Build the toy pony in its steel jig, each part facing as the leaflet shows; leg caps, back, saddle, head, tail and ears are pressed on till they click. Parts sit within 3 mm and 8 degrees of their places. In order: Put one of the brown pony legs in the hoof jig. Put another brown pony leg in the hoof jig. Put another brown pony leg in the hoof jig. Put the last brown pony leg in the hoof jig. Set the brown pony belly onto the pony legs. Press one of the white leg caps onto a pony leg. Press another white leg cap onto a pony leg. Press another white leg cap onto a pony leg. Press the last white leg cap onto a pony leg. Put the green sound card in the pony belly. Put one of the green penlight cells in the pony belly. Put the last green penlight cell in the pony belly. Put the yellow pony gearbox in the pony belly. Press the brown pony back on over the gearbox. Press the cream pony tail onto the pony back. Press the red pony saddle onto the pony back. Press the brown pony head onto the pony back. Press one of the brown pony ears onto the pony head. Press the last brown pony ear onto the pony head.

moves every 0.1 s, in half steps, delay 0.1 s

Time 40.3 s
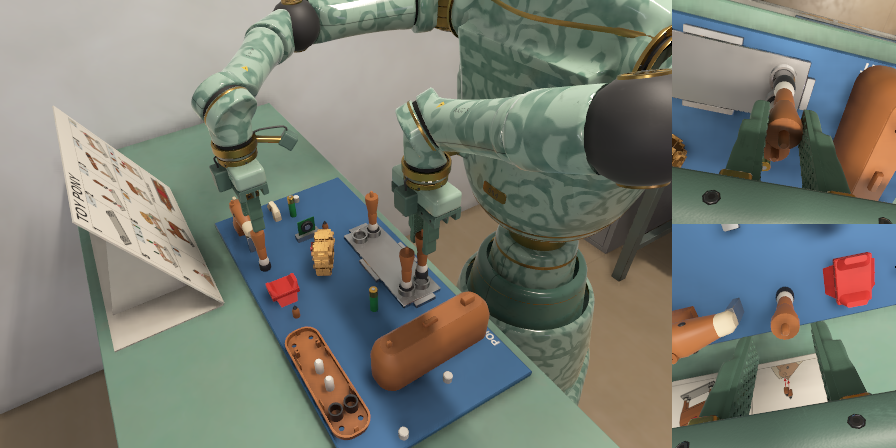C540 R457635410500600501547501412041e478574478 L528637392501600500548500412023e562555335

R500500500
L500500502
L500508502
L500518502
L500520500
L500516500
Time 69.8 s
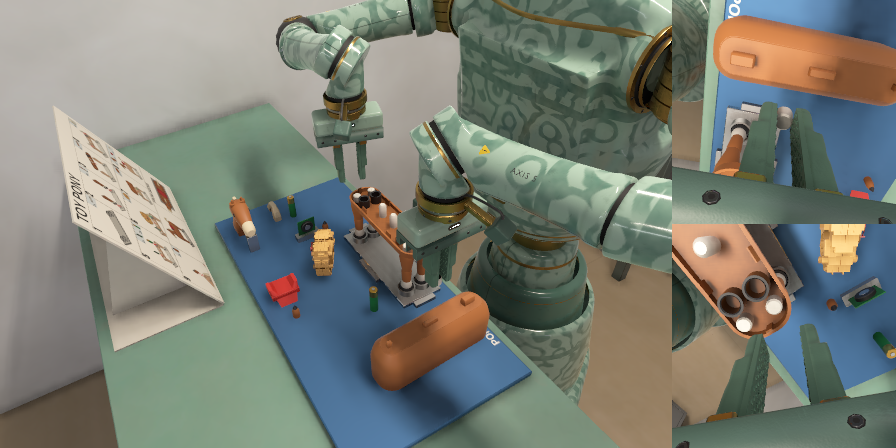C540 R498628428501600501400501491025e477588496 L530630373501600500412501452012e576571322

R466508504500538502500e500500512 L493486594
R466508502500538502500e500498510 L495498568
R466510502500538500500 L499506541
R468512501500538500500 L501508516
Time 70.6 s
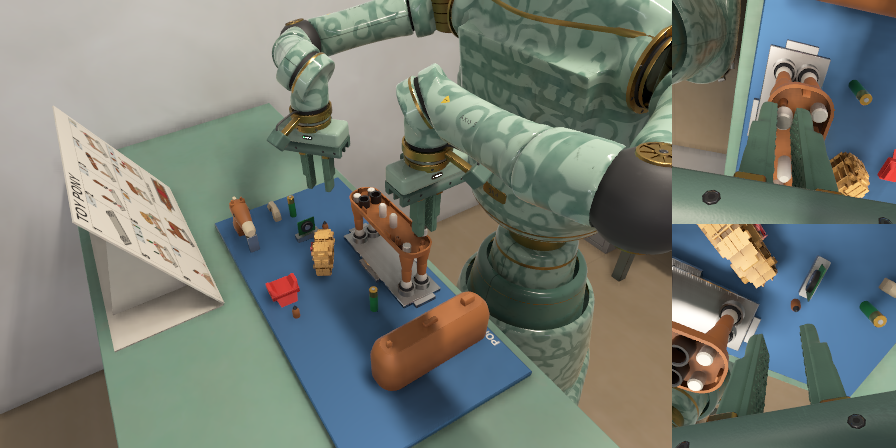C540 R485633429501600501409500542025e478591499 L528629391501600501412501452012e565569329

R474524502500538500500
R478526502500538500500
R480528501500538500500
R486532500500536502500e503512504
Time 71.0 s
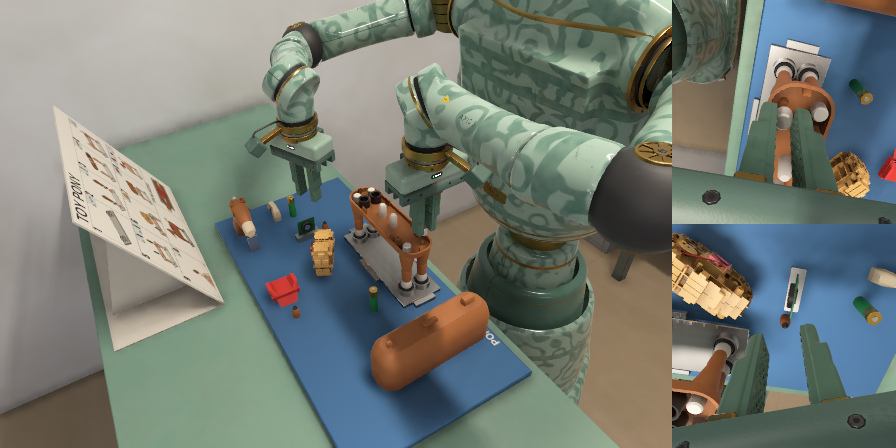C540 R478639429501600501427500568025e479595500 L528629391501600501412501452012e564569330

R490532502500536502500e503510504
R494530501500534500500e503510504
R498526500500530500500e503508504
R500524500500520500500e502508502
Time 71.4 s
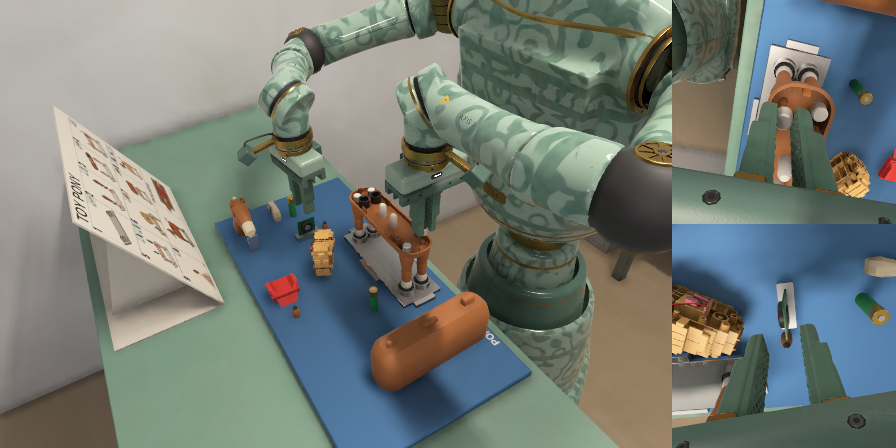C540 R476646429501600501446500584025e479597501 L528629391501600501412501452012e564569330

R500518500
R502510502500502500500
hold
hold
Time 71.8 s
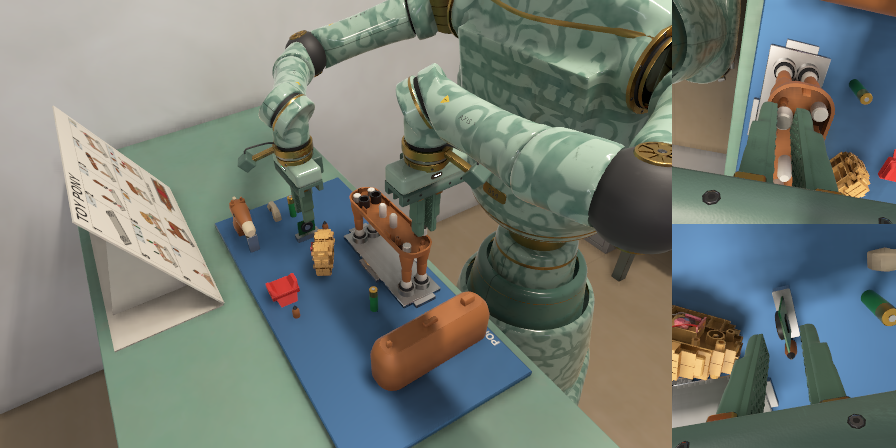C540 R476649429501600501452500588025e479598501 L528629391501600501412501452012e564569330

R500498500
L502500500
L502510500
L502520500
L502522500
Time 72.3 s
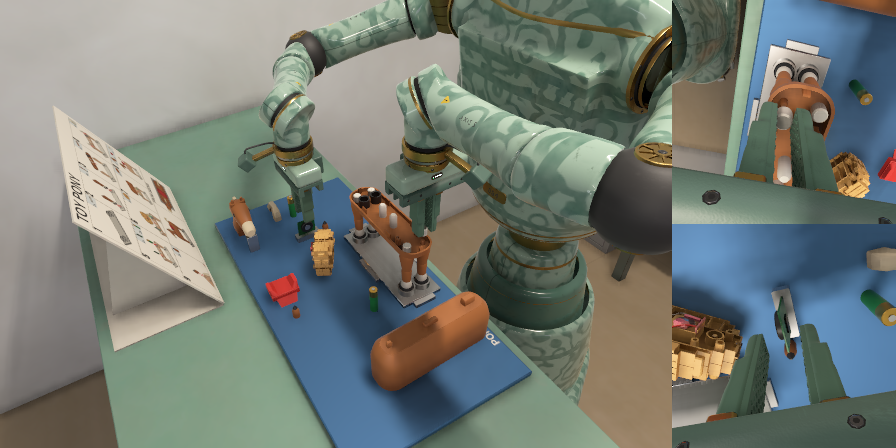C540 R476649429501600501452500588025e479598501 L528630391501600501412501452012e564571329

L500520500
L502518500
L502514500
L502508500
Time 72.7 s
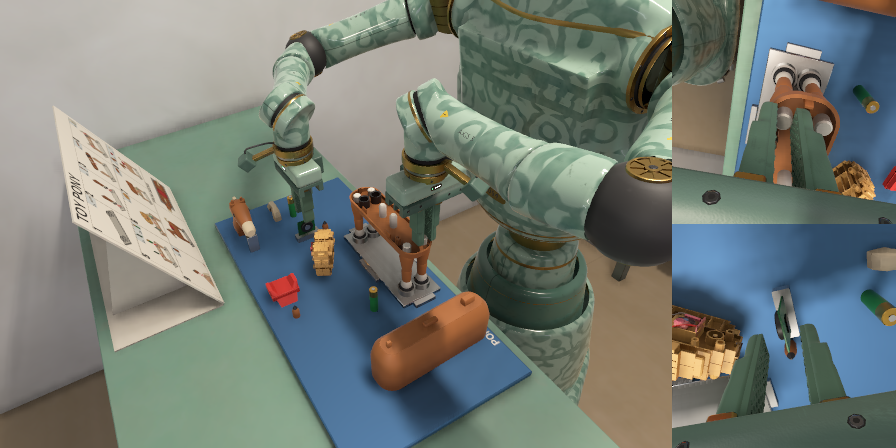C540 R476649429501600501452500588025e479598501 L528634391501600501412501452012e564573329

hold
hold
R500520500 L500502500
R500538500498502502500 L500500500
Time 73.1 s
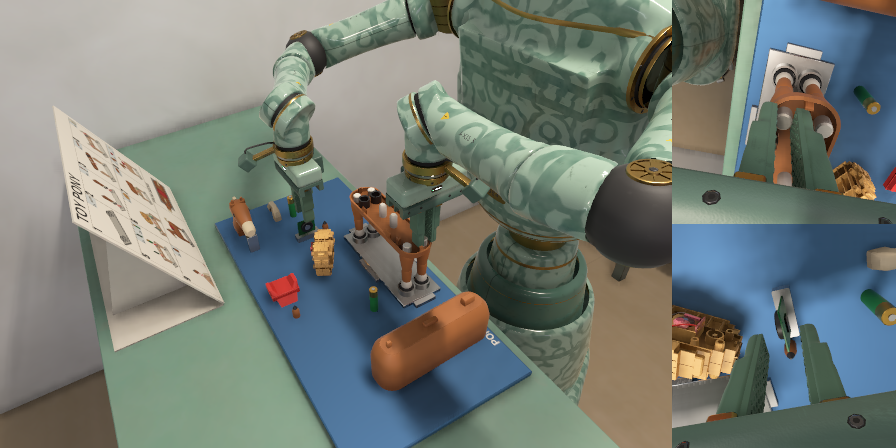C540 R476650429501600501452500588025e480598501 L528634391501600501412501452012e564573329

R500544500
R500536500
R500522500 L502500500
hold
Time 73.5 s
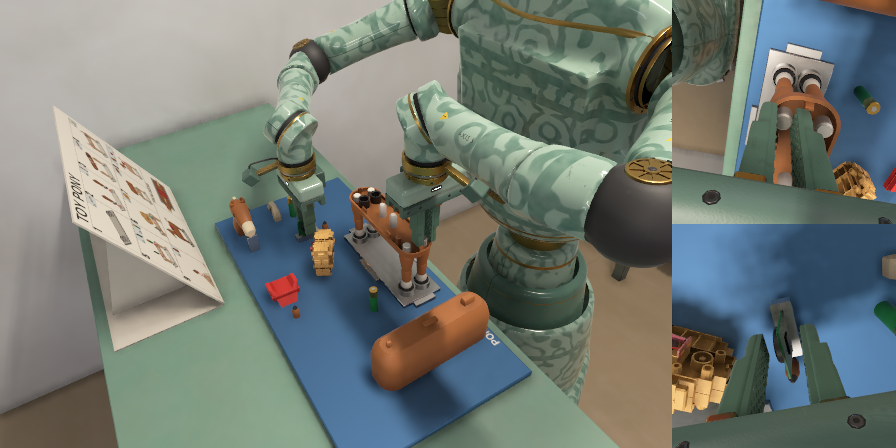C540 R476658429500600501453500588025e481603501 L528634391501600501412502452012e564573329

hold
R502500500500500500475 L500500500500500500514
L500500500500500500507
R502500500
